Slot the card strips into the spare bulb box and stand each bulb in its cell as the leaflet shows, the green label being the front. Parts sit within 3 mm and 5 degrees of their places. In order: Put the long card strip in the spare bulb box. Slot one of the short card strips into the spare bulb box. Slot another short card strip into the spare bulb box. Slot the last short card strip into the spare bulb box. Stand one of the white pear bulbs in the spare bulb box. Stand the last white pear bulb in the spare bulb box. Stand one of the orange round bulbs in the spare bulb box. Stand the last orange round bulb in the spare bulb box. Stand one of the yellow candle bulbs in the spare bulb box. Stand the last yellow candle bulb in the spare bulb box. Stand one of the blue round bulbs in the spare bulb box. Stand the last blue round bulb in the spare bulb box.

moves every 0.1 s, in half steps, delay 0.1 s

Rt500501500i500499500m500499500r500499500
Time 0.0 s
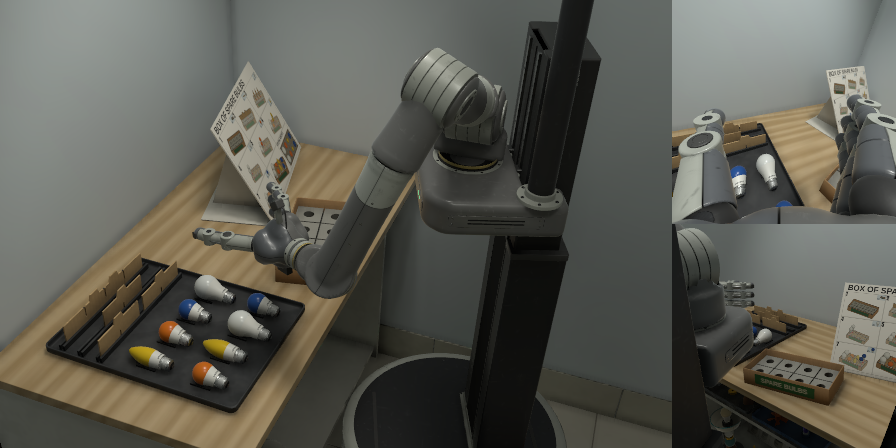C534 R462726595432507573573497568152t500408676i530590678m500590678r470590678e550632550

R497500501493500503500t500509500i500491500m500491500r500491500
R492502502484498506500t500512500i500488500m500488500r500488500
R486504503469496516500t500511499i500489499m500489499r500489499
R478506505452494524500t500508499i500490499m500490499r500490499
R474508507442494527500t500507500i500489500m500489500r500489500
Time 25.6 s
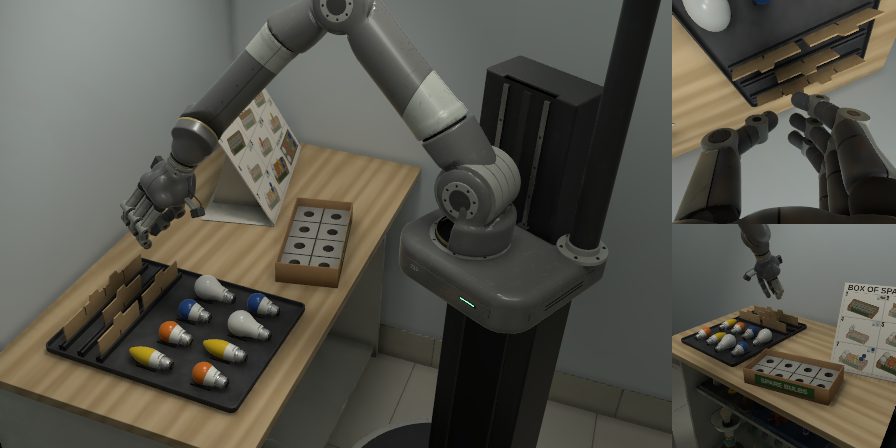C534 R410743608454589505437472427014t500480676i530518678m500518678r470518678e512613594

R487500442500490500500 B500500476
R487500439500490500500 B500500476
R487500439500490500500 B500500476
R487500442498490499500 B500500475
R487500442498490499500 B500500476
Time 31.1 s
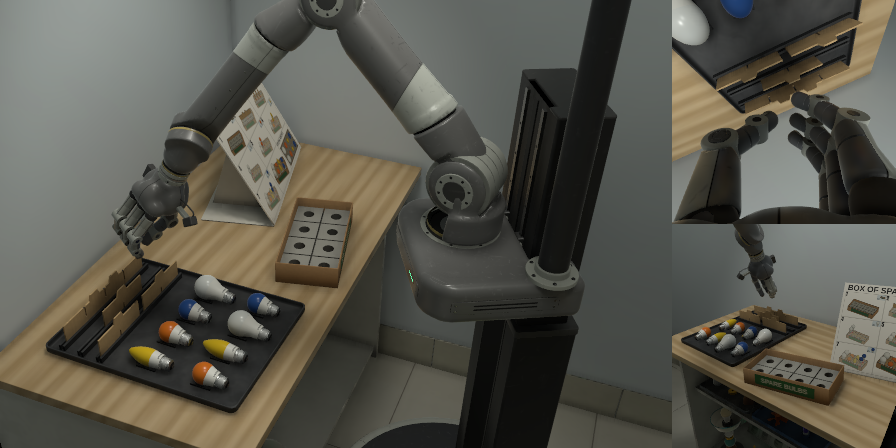C534 R407744599454589504433469432014t500480676i530518678m500518678r470517678e504611590

R465514477479550499500
R460516477479552496500
R458518476480552494500
R458520476481552493500
R460524474482552491500
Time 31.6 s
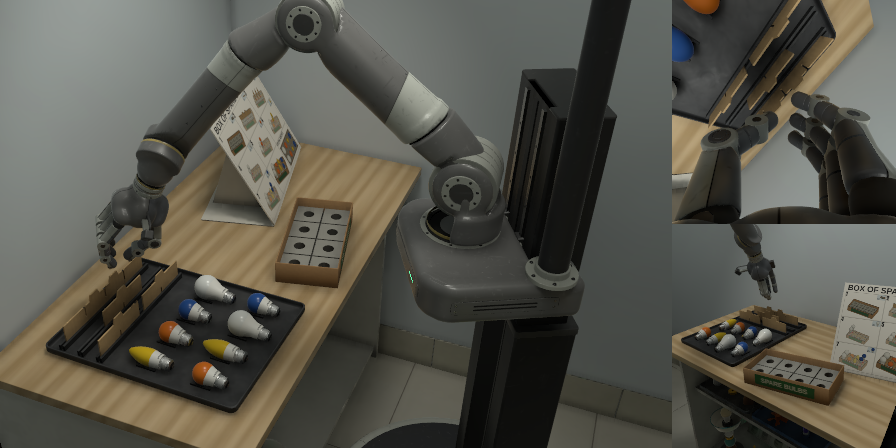C534 R396749593460591507410462479014t500480676i530518678m500517678r470517678e493619578

R461530475483552489500
R464536479486550489500
R468540484489546488500
R477532488492534490500
R487522491494520494500
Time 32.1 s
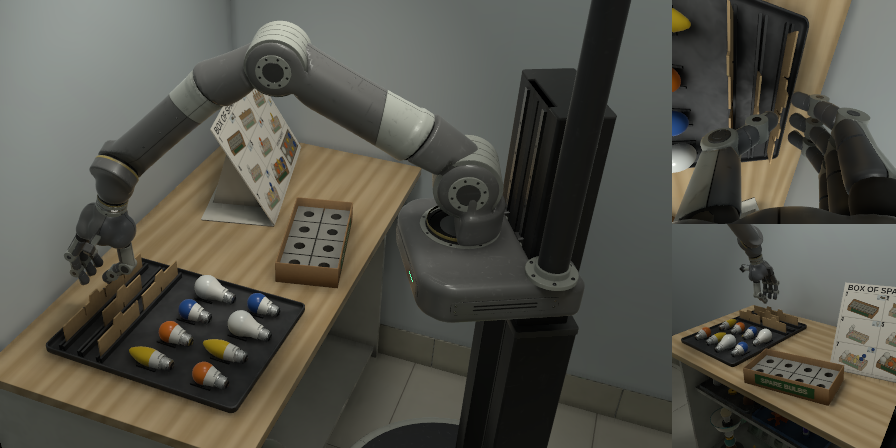C534 R386759587475596509408473528014t500480676i530518678m500517678r470517678e482634568

R493510496498510499500
hold
hold
hold
R495508504497500493500
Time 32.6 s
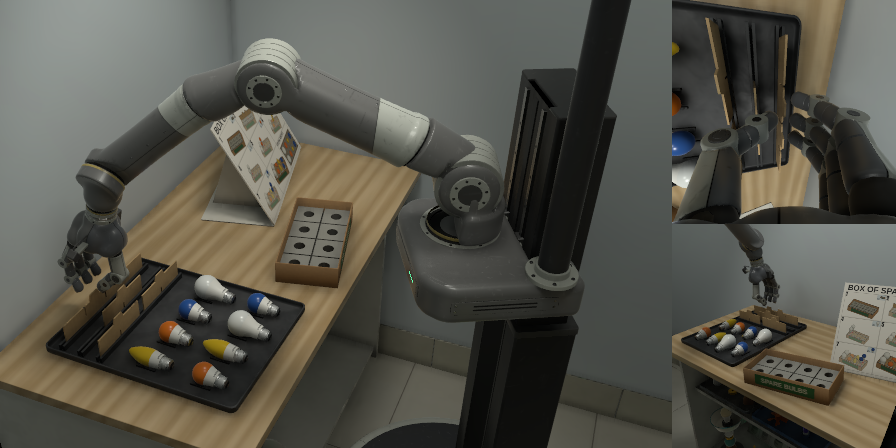C534 R385761586477597509410475535014t500480676i530518678m500517678r470517678e480636567

R490520505495500490500
R486532507494500487500
R487536509494500484500
R492538505
R497536501
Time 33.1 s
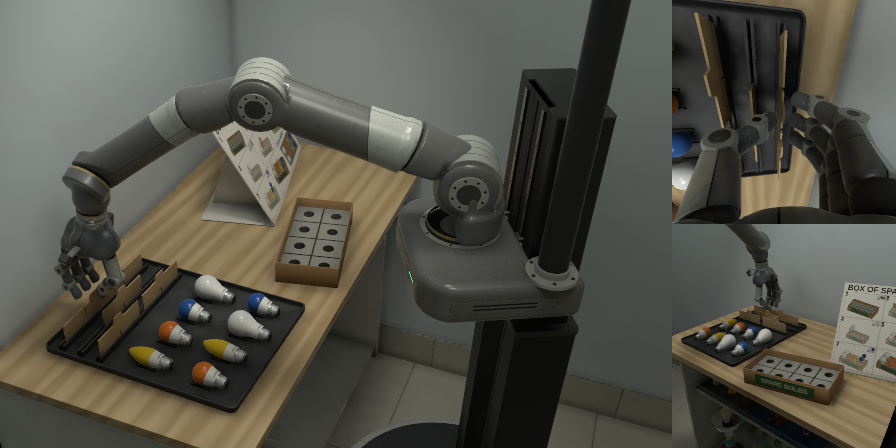C534 R383768588488599505407487536014t500480676i530518678m500517678r470517678e475651571

R500526500
R500518500
R500510500
hold
hold
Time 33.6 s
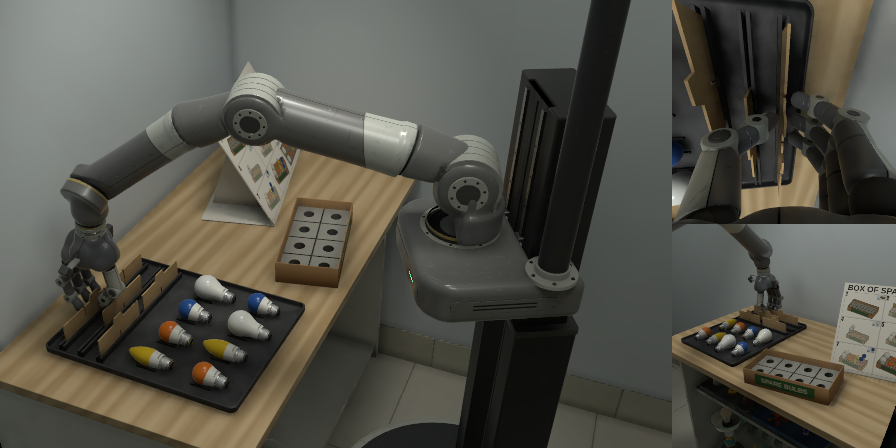C534 R383774588488599505407487536014t500480676i530517678m500517678r470517678e474654571

hold
Rt500504500i500495500m500495500r500495500
Rt500505500i500494500m500494500r500494500
Ri500494499m500494499r500494499
Rt500505500i500494499m500494499r500494499
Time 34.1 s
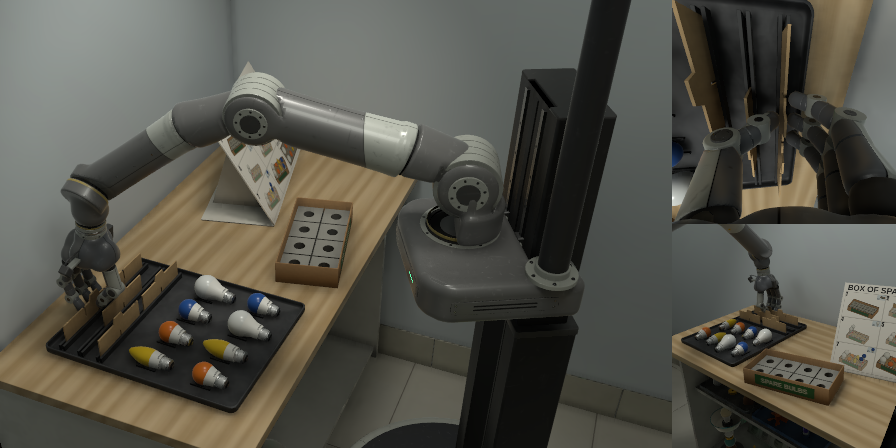C534 R383774588488599505407487536006t500484676i530513678m500513678r470513678e474653571

Rt500505500i500494500m500494500r500494500
Rt500505500
Rt500503498i500499499m500499499r500499499
Rt500511494i500496497m500496497r500496497
Rt500518490i500492495m500492495r500492495
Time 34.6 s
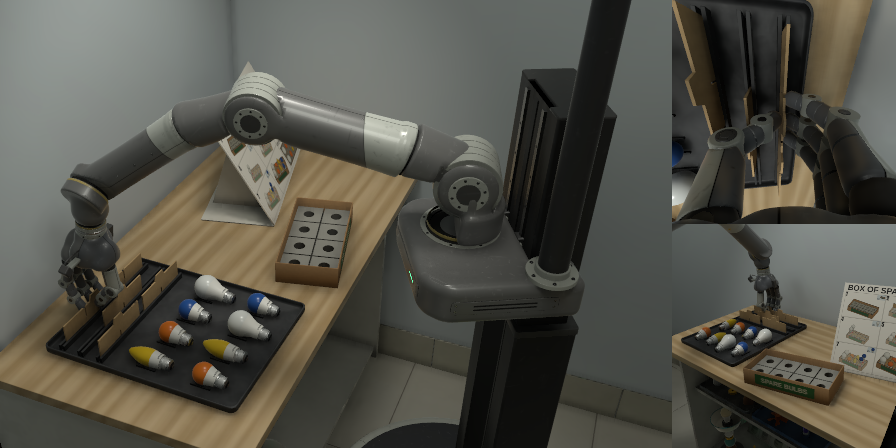C534 R383774588488599505407487536000t500486676i530509678m500509678r470509678e474653571

Rt500519490i500491495m500491495r500491495
Ri500491496m500491496r500490496
hold
hold
R500492500
R500480500
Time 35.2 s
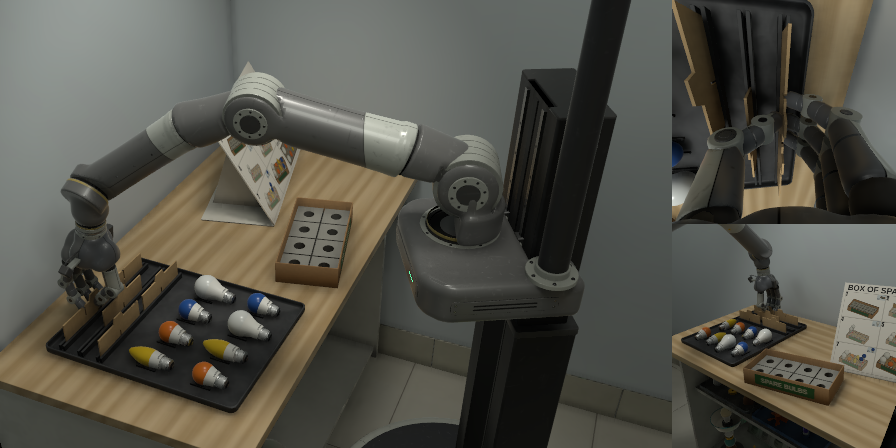C534 R382773588488599505407487536000t500488675i530508677m500509677r470509677e474653571

R503460499
R508442498
R517430504500498500500
R529426511501498503500
R550434522503498507500
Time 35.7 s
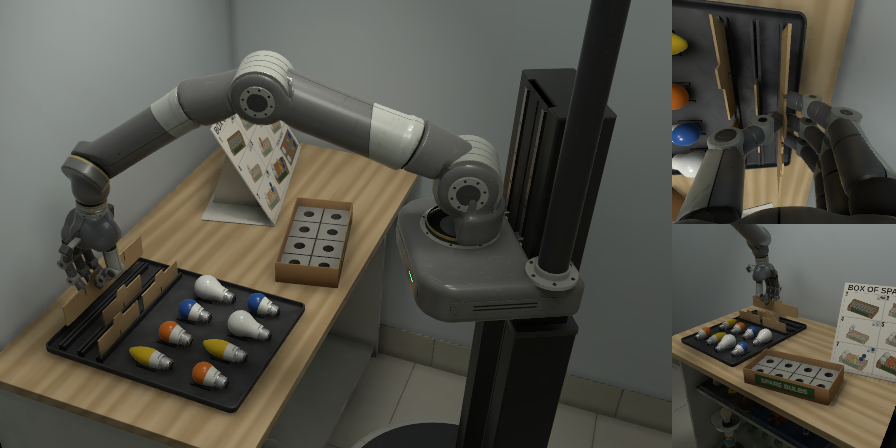C534 R386757589486599505407485535000t500488675i530508677m500509677r470509677e480639571

R568446531506496509500
R581456540507494512500
R585464545507494512500
R589472547506494509500
R591480547505494508500
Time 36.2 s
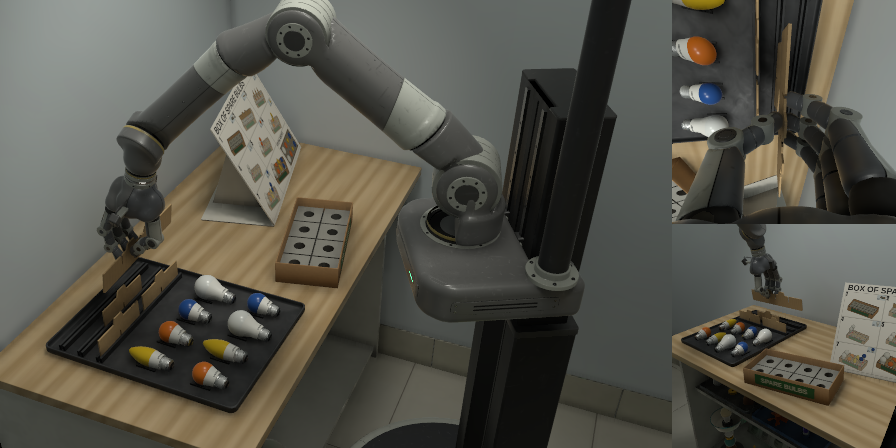C534 R408745600475596510408473529000t500488675i530509677m500509677r470508677e497613574

R590486545506496506500
R591488547504496505500
R591494547503494502500
R592498549503494502500
R590502548503496502500
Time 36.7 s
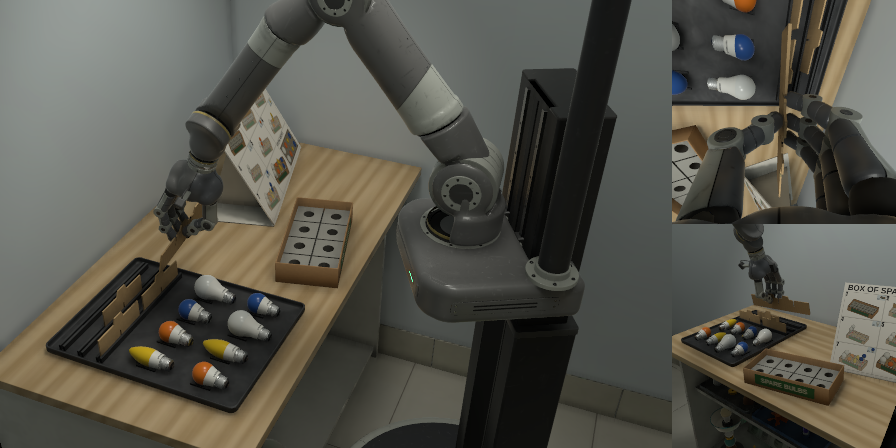C534 R434743613469594512408467522000t500488675i530509677m500509677r470508677e514601582

R590504548503496499500
R590506548500494496500
R592510549500494496500
R589512550500496493500
R589514547498496492500
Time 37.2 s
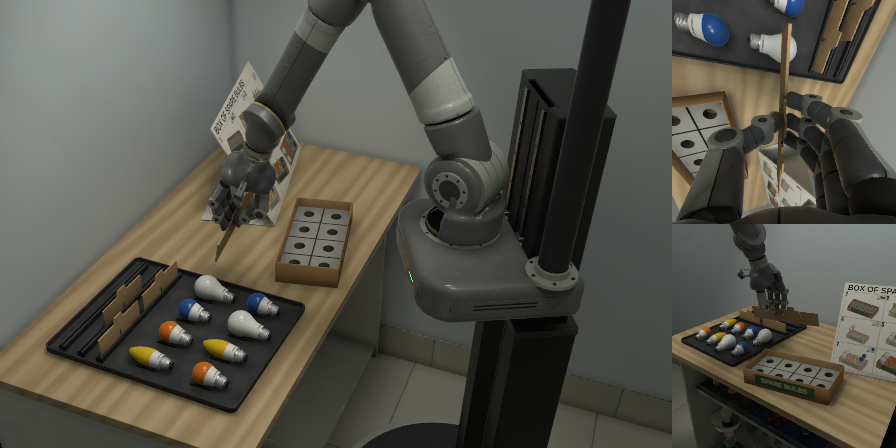C534 R459745627471595512407469517000t500488675i530509677m500509677r470508677e527596594

R589516547498494492500
R589518550499494490500
R587520549497496486500
R587520546497496486500
R581520545497494486500
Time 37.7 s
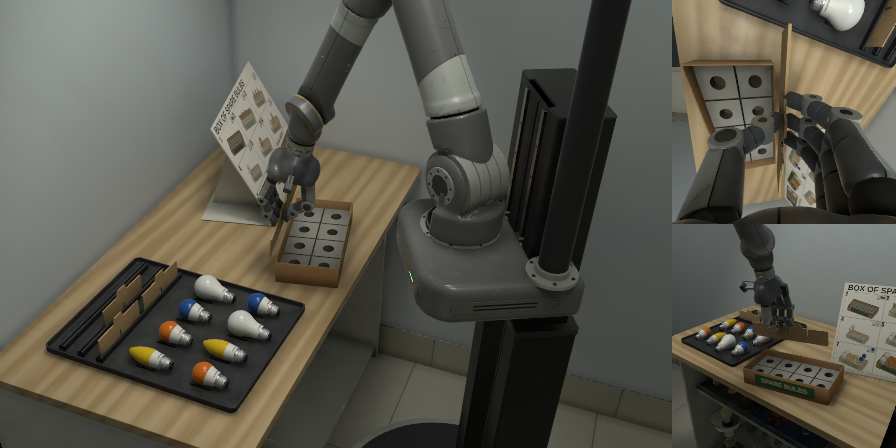C534 R484750640479597509403478513000t500488675i530509677m500509677r470508677e538597605

R574520540497494486500
R554516530498498489500
R535510520498498492500
R518504509
hold
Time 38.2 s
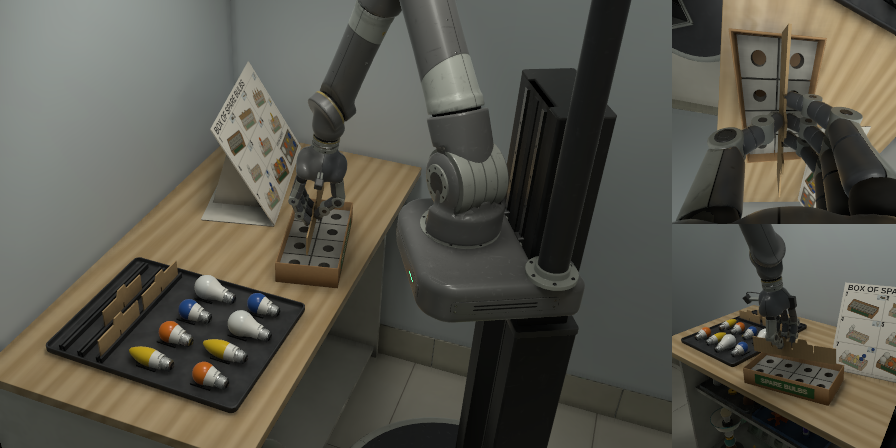C534 R498754647487599506401487510000t500488675i530509677m500509677r470508677e542599611

hold
hold
R498510503501502498500
R498522506
R495528504
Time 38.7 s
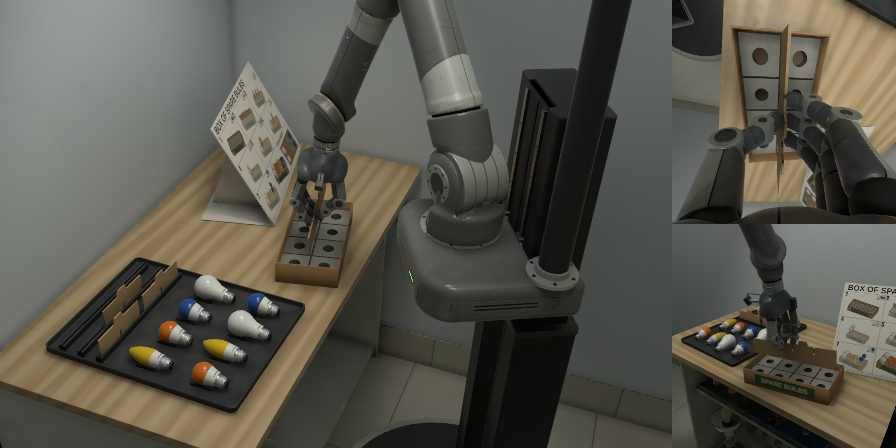C534 R498756648488599507401488511000t500488675i530509677m500509677r470508677e539600612

R497528501500502500500
R500524496
R499520494499500502500
R499518497496500502500
R501516503494500501500
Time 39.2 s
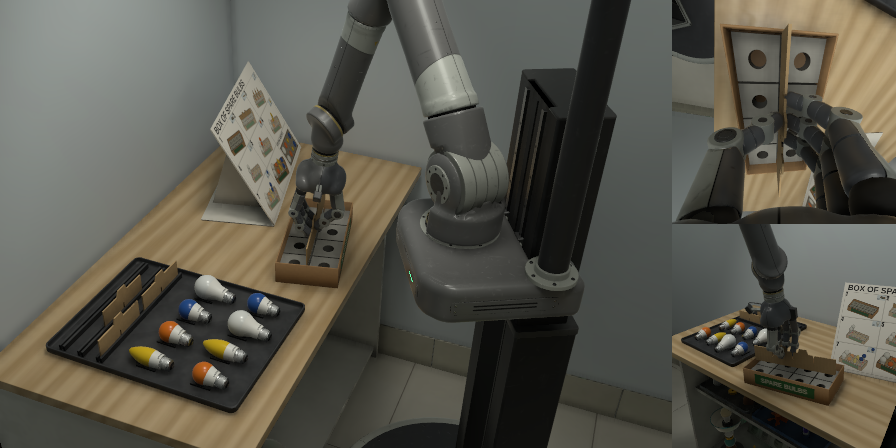C534 R497763647488599505402487512000t500488675i530509677m500509677r470509677e537604617

R501518503493500500500
R500520504494500501500
R501522503
R502520501t500517492r500489495
R500518500
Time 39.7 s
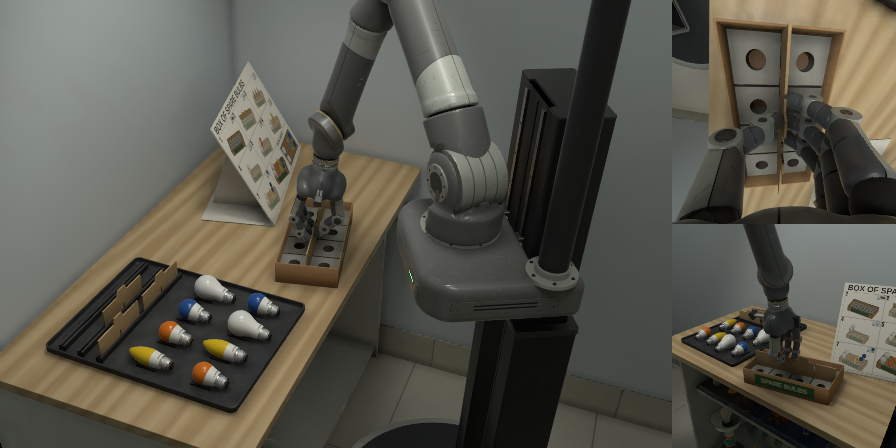C534 R497769648487599501402487512000t500488675i530509677m500509677r470508677e537609623

R500514500
hold
hold
hold
R500500500t500509496i500495498m500495498r500495497
Rt500499500i500499500m500499500r500499500
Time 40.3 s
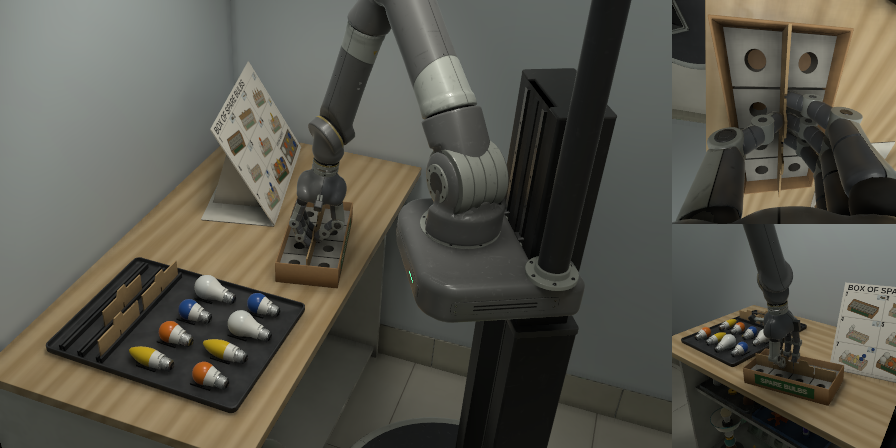C534 R497771648487599502402487512000t500488675i530509677m500509677r470508677e536610624

Rt500498500i500502500m500502500r500501500
Rt500498500i500503500m500503500r500503500
Rt500497500i500504500m500504500r500504500
Rt500497500i500504500m500504500r500504500
Ri500504500m500504500r500505500
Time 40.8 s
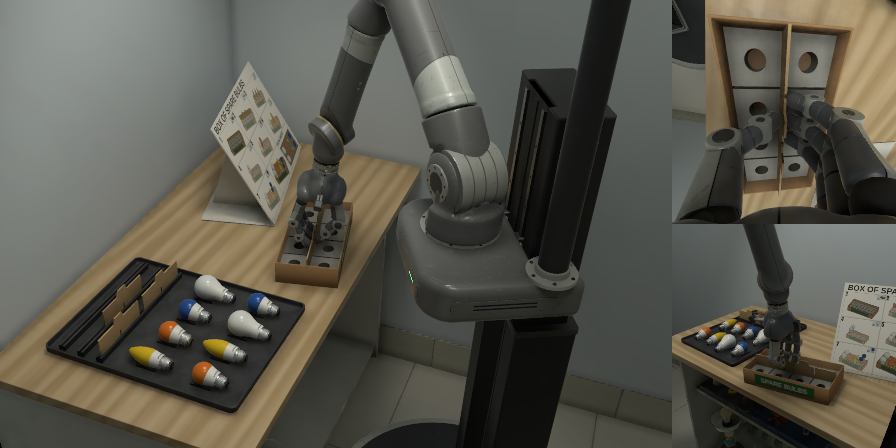C534 R497771648487599502402487512004t500484675i530512677m500512677r470512677e536610624

Rt500498500i500504500m500504500
Rt500498501r500503501
Ri500502501m500502501r500502501
hold
Rt500499500i500501501m500501501r500501500
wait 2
R500488500
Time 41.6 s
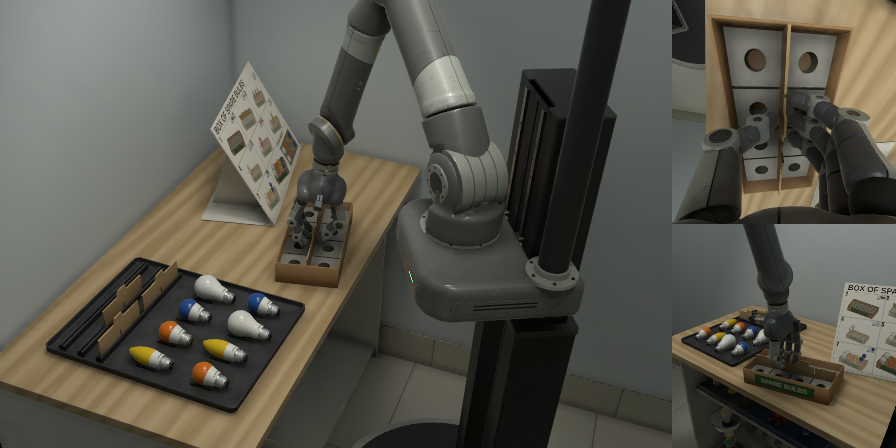C534 R497771648487599502402487512013t500481676i530517678m500517678r470517678e536610624

R498472499
R488456492501500503500
R474448486502502504500
R453454473505504508500
R432464459507506512500
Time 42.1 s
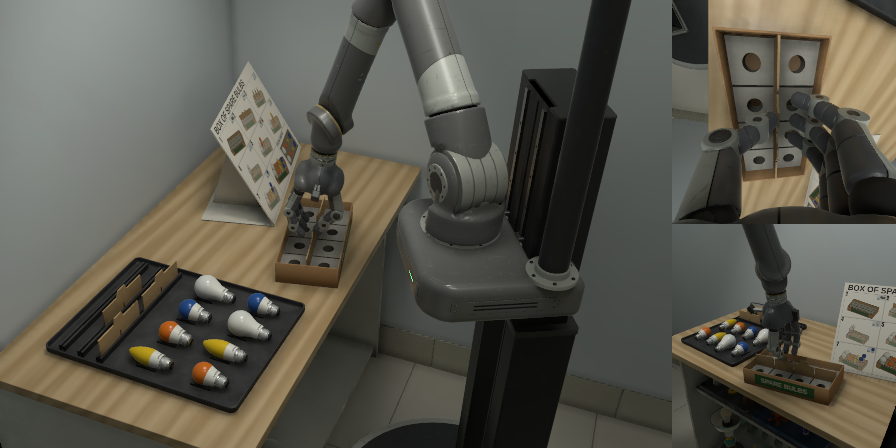C534 R493760646485599503402484513013t500481676i530517678m500517678r470517678e538603616

R419474453507508512500
R412480448507508512500
R409486449507508512500
R409490449505506510500
R409492446504506509500
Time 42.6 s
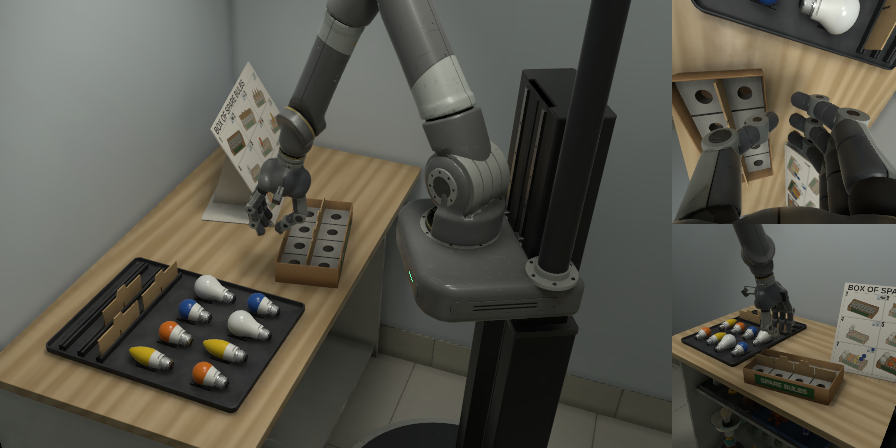C534 R469754632475596511406473519013t500481676i530517678m500517678r470517678e525600601

R409494446503506507500
R407496448501506506500
R407500448501506506500
R409502449501506503500
R407504448499506502500
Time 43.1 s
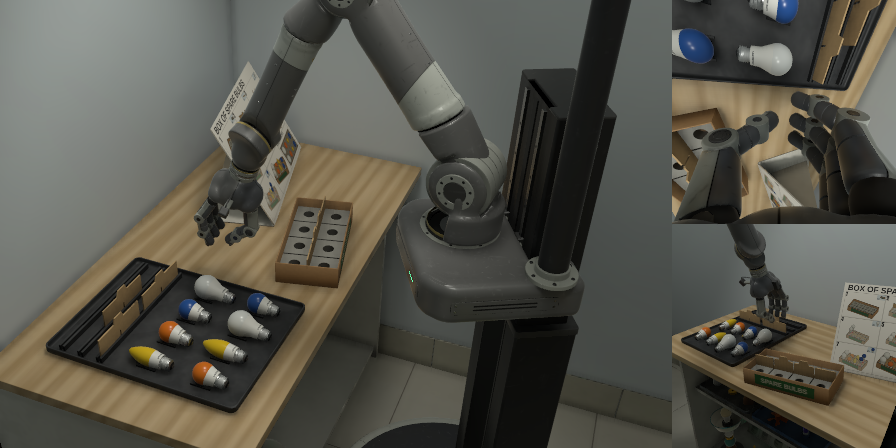C534 R443754618470595514408468524013t500481676i530517678m500517678r470517678e509605585

R407508448497506501500
R407512448497506498500
R406514450497504498500
R409516449495504497500
R414518452493506496500
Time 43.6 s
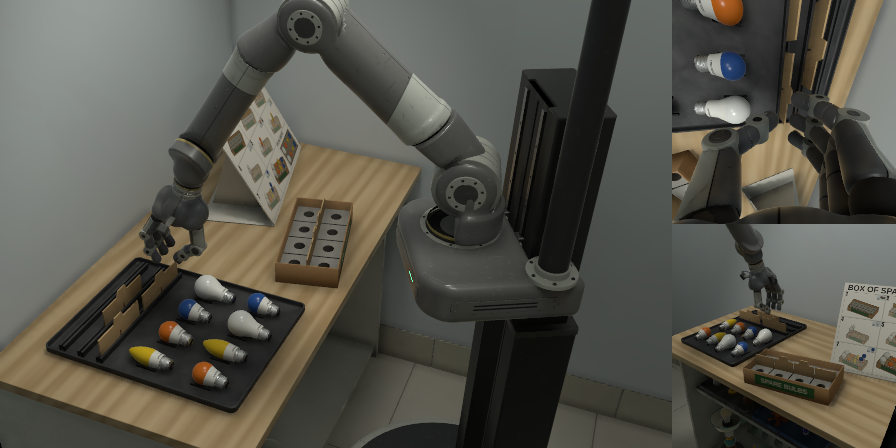C534 R417757603473596512409471530013t500481676i530517678m500517678r470517678e494616572

R420520458493506496500
R441516469495504497500
R464510479498502499500
R485504490
hold
